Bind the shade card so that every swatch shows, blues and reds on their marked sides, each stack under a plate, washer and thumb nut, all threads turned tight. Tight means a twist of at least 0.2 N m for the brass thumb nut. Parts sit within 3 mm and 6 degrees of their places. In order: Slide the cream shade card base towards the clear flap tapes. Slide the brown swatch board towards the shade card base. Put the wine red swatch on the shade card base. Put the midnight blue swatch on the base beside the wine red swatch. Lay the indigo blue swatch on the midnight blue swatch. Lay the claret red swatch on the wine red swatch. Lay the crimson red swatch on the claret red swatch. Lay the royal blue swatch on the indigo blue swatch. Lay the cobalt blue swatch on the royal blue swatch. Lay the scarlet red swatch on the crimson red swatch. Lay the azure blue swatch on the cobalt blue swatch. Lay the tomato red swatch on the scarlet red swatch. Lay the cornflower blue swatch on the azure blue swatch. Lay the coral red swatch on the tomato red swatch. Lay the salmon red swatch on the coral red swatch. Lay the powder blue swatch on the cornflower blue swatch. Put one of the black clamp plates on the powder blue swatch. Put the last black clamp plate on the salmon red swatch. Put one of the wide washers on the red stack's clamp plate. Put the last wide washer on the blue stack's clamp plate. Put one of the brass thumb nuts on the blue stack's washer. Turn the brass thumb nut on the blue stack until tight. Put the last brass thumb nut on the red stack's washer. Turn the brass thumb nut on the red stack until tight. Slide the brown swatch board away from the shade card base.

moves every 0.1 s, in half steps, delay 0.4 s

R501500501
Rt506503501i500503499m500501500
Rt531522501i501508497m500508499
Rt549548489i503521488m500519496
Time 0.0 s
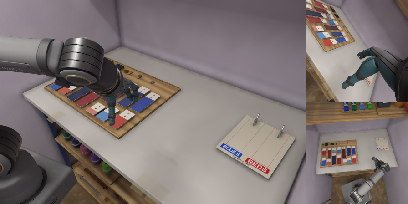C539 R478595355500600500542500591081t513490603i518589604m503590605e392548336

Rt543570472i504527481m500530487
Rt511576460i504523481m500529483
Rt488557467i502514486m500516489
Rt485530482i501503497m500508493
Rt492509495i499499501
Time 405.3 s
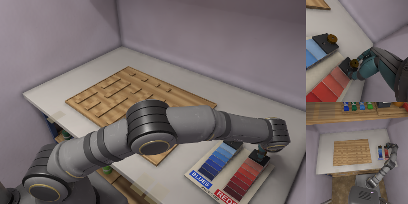C539 R583653364500600500564500577024t513515604i513566605m506537562e497580323

R462500510i502492500
R466502526
R476502535
R490502541i501502500
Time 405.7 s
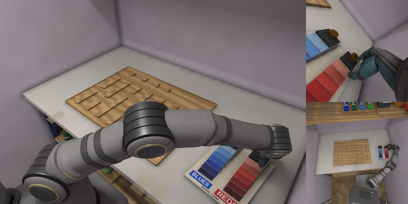C539 R581653358500600500564500577024t513515604i511568605m506537562e495578320

R506502540i501505500
R520502534i500507501
R531502522i500509501
R538502510i499509501
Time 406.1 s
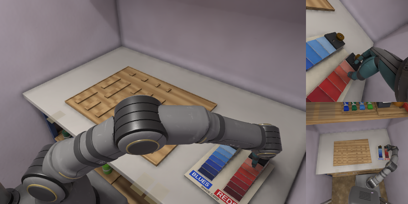C539 R576653360500600500564500577019t513515604i513557605m506537562e492574319

R538502493i499509501
R534500477i498507500
R521500467i498503500
R507500465i498500500
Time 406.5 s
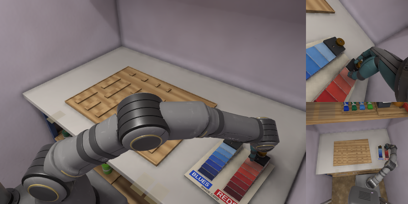C539 R577653366500600500564500577020t513515604i514558605m506537562e494576323

R493500468i499498500
R480500472i500496500
R470500482i501495500
R462500493i501494500
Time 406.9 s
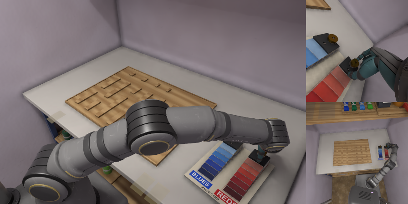C539 R583653364500600500564500577025t513515604i513569605m506537562e497580323

R463500509i502494499
R465500524i502494499
R476502538i502497500
R490502544i502501501
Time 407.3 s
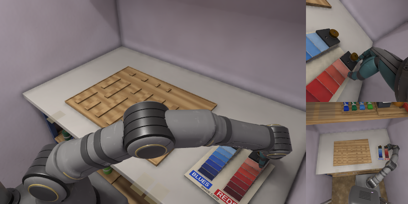C539 R581653359500600500564500577025t513515604i511568606m506537562e495578320

R507502541i501504501
R520502534i500506501
R531502522i499508501
R540502508i499509501
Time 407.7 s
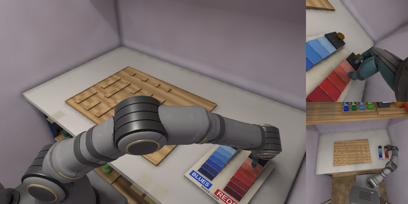C539 R576653360501600500564500577020t513515604i513558604m506537562e492574319

R538500493i499509501
R534500477i498507500
R522500469
R507500465i499500499
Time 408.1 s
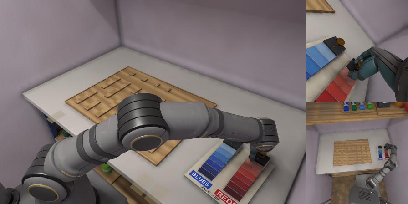C539 R577653366500600500564500577020t513515604i514558605m506537562e494576323

R494500466i499498500
R479500470i500496500
R470500482i500495500
R463500495i501493500
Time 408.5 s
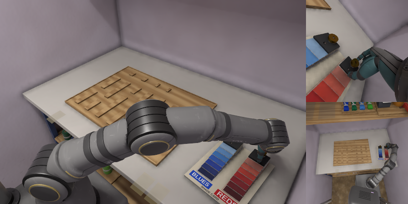C539 R582653364500600500564500577025t513515604i513569606m506537562e497580323

R465498510
R466500526i502495500
R475500537i502498500
R490502544
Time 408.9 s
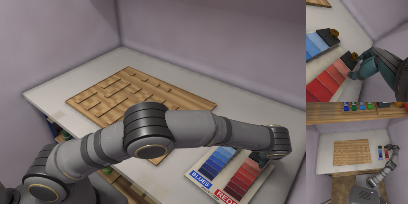C539 R581653358500600500564500577024t513515604i511567605m506537562e495578320

R507502541i501504501
R521502535i500506501
R531502522i500508501
R538502507i499508500
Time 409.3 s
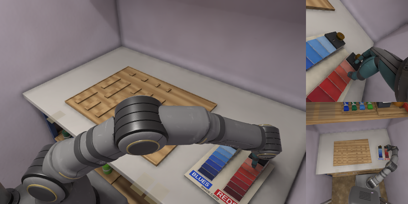C539 R576653360500600500564500577020t513515604i513558605m506537562e492574319

R538502493i499508500
R534500477i498506500
R522500469
R508500463
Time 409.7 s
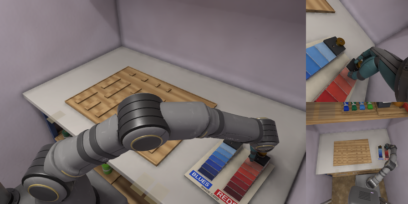C539 R577653366500600500564500577020t513515604i514559605m506537562e494576323

R493498468i499498500
R479500470i499496500
R470498482
R463500495i501494500
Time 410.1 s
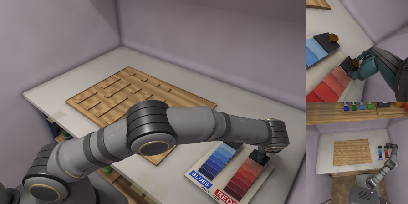C539 R583654364500600500564500577024t513515604i513568605m506537562e497580323

R463500509i502492500
R466500526i502493500
R476502538i502496500
R490502544i502500500
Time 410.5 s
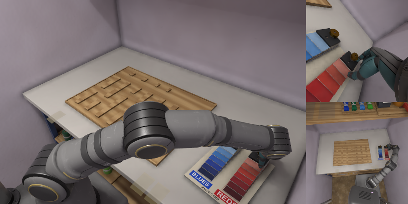C539 R581654358500600500564500577025t513515604i511569605m506537562e495578320

R506502542i501504500
R520502534i500507501
R531502522i499509501
R538502507i499509501
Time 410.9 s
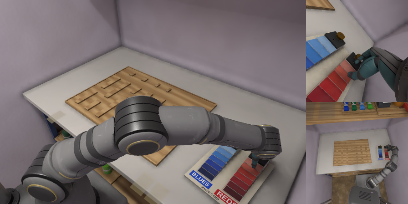C539 R576653360500600500564500577020t513515604i513558605m506537562e492574319

R538500501i498509501
R534500503i498507500
R523500508
Ri500499500
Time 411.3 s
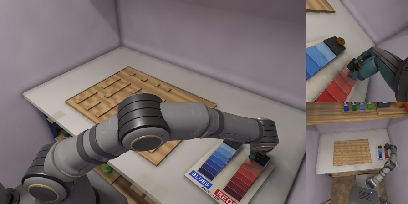C539 R577653366500600500564500577019t513515604i514558605m506537562e494576323

Ri500497500
hold
Ri500497500
hold
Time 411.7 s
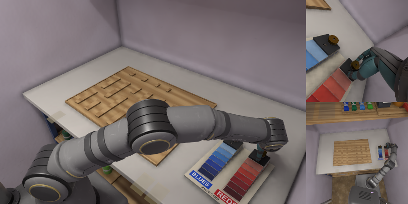C539 R583654366500600500564500577024t513515604i513567605m506537562e497581324

Ri500499500
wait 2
R496498496
R493498487
R497498477
R504498470
R504500465
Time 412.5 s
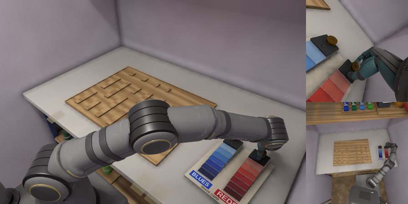C539 R583654367500600500564500577022t513515604i513563605m506537562e497581325

R498500462
R484500465
R474500475i501496500
R465500487i501494499
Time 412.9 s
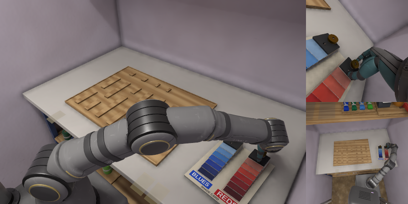C539 R582653364500600500564500577023t513515604i513565606m506537562e497581323

R462500502
R462500519i502494499
R470500533i502497500
R483502540
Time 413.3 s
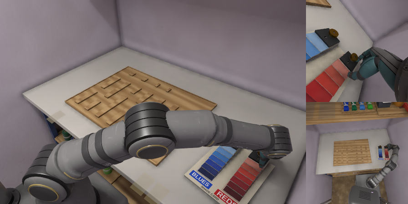C539 R582654359500600500564500577024t513515604i512567606m506537562e496579320

R500502542i501503501
R514502537i500506502
R527502530i500508502
R535502515i499509501
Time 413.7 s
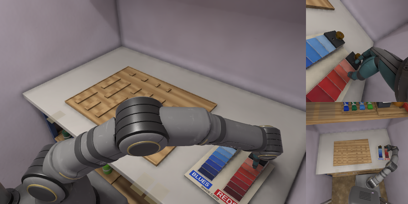C539 R576653359500600500564500577020t513515604i513558604m506537562e493575319

R538502501i499509500
R535500484i498508500
R530500473i498505500
R514500466i498501500
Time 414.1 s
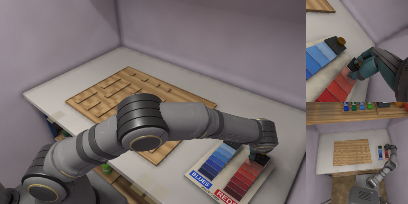C539 R577653365500600500564500577020t513515604i514558605m506537562e494576322

R501498465i499499500
R486500469i500497500
R474500475i501495500
R466500489i501494500
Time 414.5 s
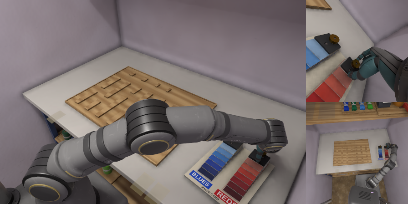C539 R582654364500600500564500577024t513515604i513568606m506537562e497580323

R462500502i502493500
R465498519i502494500
R469500531
R483500540
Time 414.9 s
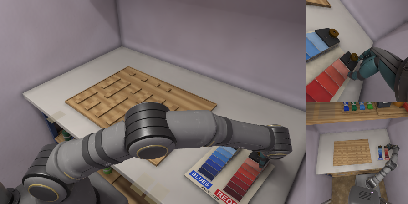C539 R582654359500600500564500577025t513515604i511569605m506537562e496579320

R497502542
R503502542i500505500
R506502540i500507500
R517500531i499509500
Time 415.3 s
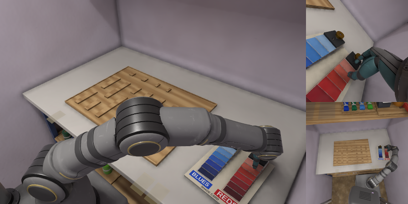C539 R576654359500600500564500577020t513515604i513559605m506537562e493575319

R527496521i499503500
R538496507
R542498497500498500500
R532500493500482500500
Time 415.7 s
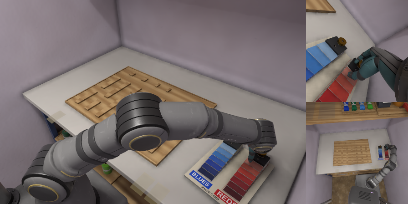C539 R576654365500600500564500577021t513515604i514561605m506537562e493575322

R520500494500468500500
R507500499500468500500
hold
hold
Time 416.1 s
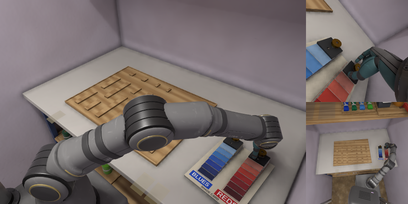C539 R581653368500600500564500577022t513515604i513564605m506537562e496579325

R500498500
hold
hold
hold
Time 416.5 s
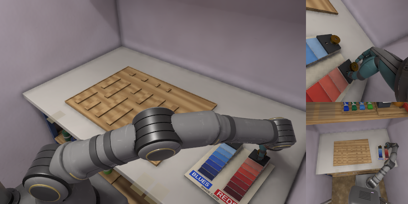C539 R583654367500600500552500586022t513515604i513564605m506537562e499586324

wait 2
Rt500505500i500496500
hold
Rt500505500i500496500
Rt500504500i500496500
Rt500504500i500496500
Ri500496500
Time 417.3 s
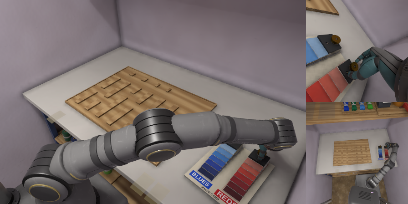C539 R583653367500600500551500586020t513517604i513562605m506537562e499586324

Ri500498500
Rt501516495i502485496m500500499
R500500500t503528488i505474489m500500497
Rt503532486i505471486
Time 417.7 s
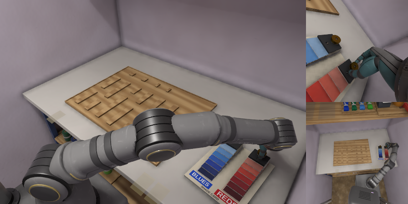C539 R583653367500600500551500586013t513521605i513558605m506537562e499586324

R500498500500508500500t503530487i506472487m500500497
R500498500500522500500t502528489i505474489m500500497
R500498500500538500500t501525490i504476490
R500498500500548500500t501522492i504480493m500500497
R500498500500552500500t501518494i501484494
R499498501500552500500t504516495i498485495m500500498
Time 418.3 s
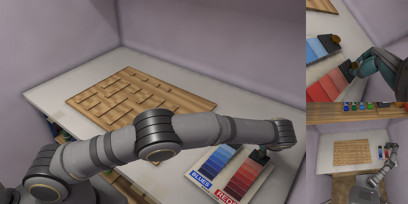C539 R583654367500600500553500585009t514524604i513555605m506537558e499586324

R500498500500552500500m500500498
R501498499499552499500t506514496i501487496
R500500500500554500500t505513497i501488497m500501498
R500500500499554499500i501489497
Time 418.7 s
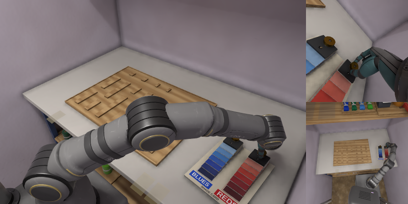C539 R583653367500600500572500570009t510524604i515555605m506537555e496580326

R500500500500554500500t504514496i501488496
R500500500500552500500
R500500500500552500500
R500500500500552500500
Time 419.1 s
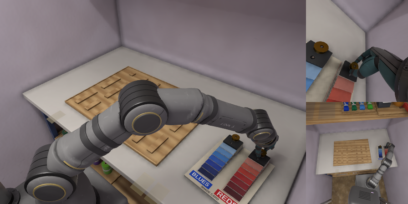C539 R583654367500600500588500547011t512523604i514556605m506537553e493575333

R500500500499554499500t505517494i502484495
R500498500499554499500t505519494i502483495
R501498501499554499500t505520493i502482494
R501498501500554500500t505520493i502481493
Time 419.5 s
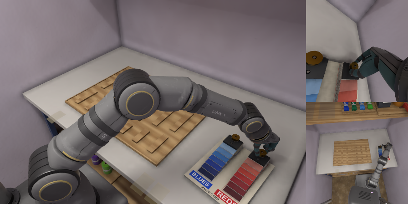C539 R583654367499600500598500520011t512524604i513556605m506538552e489574342

R501498501500554500500i502482494
R500498500500554500500t505518494i502483495
R500498500499552499500t505517494i502485495
R500498500499552499500t505516495i502486496
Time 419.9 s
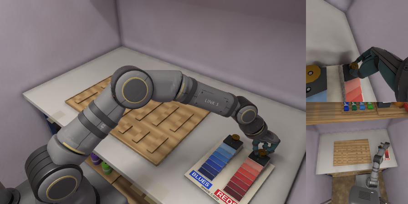C539 R583654367500600500600500492010t512524604i513556605m506538552e485577353

R500498500499544499500t506514496i502488497
R500498500500530500500t506512497i502490497
Rt506511497
Ri500491497
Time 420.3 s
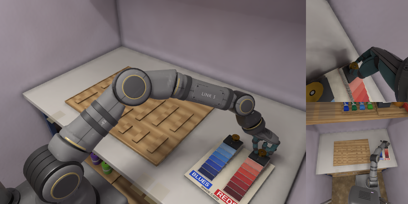C539 R583653367500600500593500464010t512524604i512556605m506538552e484583361

Ri500490497
Rt507516495i501487496
Rt507517495i502485496
Rt507518494i502484495
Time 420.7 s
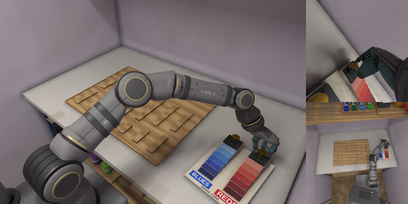C539 R583653367500600500586500450011t511523604i514556605m506538552e484587364

hold
R500498497t508517495i502485496
Rt508516495i502487496
Rt508515495
Rt507513497i501489497
Rt506512497i500491497
hold
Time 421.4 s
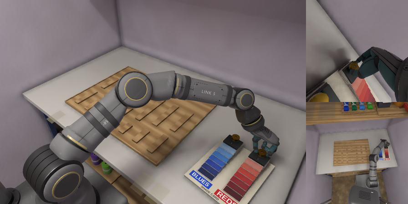C539 R583653367500600500586500450011t512523604i513555605m506538552e484588364

Rt505509498i500494498
Rt502503500i501498500
Rt500499500i501500500
Rt500499500i501501500
Rt500498500i500502500
Rt501498500i500502500
Rt501494499i500506500m500500502
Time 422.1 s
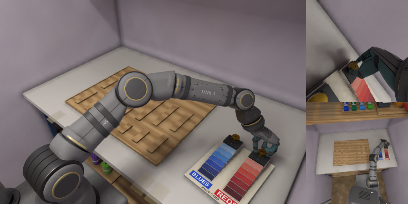C539 R583653367500600500586500450012t512522605i513556605m506538552e484587364

Rt500495500m500499505
Rt500496500i499504500m500498506
Rm500499506
R500500500500496500500m499500505
R500500500500470500500
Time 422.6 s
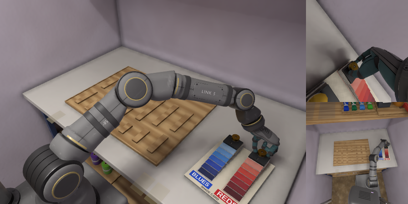C539 R583653367500600500586500449017t513519605i513559605m506538553e484587364

R500500500500440500500
R500500497500414500500m500500501
R499500499500402500500
R500500500500398500500
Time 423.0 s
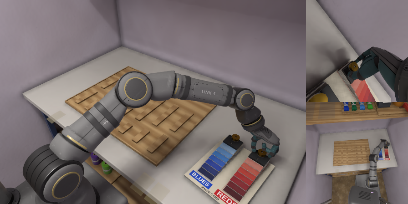C539 R583653367500600500586500449022t513515605i513563605m506536560e484587364

R501498501501398499500
R501496501501396499500
R503494500501402499500
R503494500501428499500
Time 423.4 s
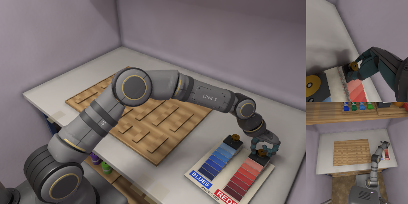C539 R583654366499600500599501484022t513515605i512563605m505536562e485579357

R503494500503458497500t499500500
hold
hold
R500500500
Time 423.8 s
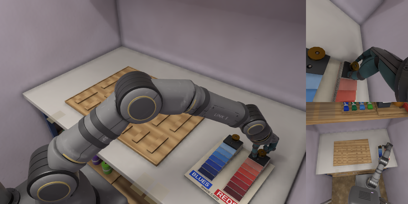C539 R583654367499600499593501538022t513515605i512563605m505536562e491575338

hold
hold
Rt500506500i500495500
Rt500512500i500489500
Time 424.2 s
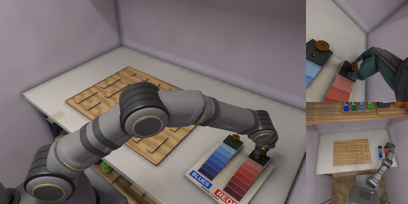C539 R583653367501600500584500554022t513515605i512563605m505536562e493576331

Rt501505499i501496499
Rt501516496i502485496m500500499
Rt503527489i505474489m500500497
Rt504534484i506468484
R500498500500508500500m500500497
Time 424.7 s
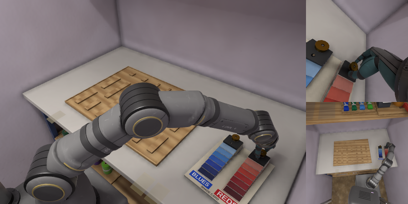C539 R583653367500600500584500554016t513520605i512559605m505536562e493576331

R500500500499522501500t503534484i506469484m500500497
R499500501499536501500t503533484
R499500501500546500500m500500497
R499500501500550500500
